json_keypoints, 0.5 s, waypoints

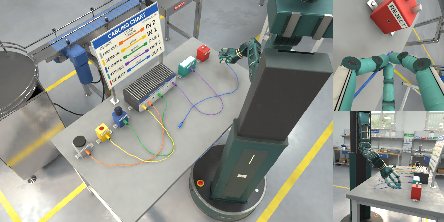R 503 163 78, 58 51 -64, 81 -44 38, 5, tips 0 -8 149, 9 5 153, -11 7 151. Base. Camera -817 329 1311, 57 8 -82, 13 -99 0
{"arm": {"points": [433.2, 101.5, 154.5, 492.5, 168.4, 73.4, 512.5, 157.5, 82.9], "thumb": [0.0, -8.3, 149.2], "index": [9.1, 5.3, 152.9], "middle": [-11.3, 6.5, 150.8]}, "base": [0.0, 0.0, 0.000]}

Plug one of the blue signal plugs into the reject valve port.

{"arm": {"points": [447.7, 133.9, 134.0, 488.6, 214.6, 53.1, 520.2, 204.6, 67.2], "thumb": [0.0, 15.4, 132.8], "index": [9.1, 4.7, 152.7], "middle": [21.1, -12.3, 122.8]}, "base": [-0.3, 0.0, 0.001]}
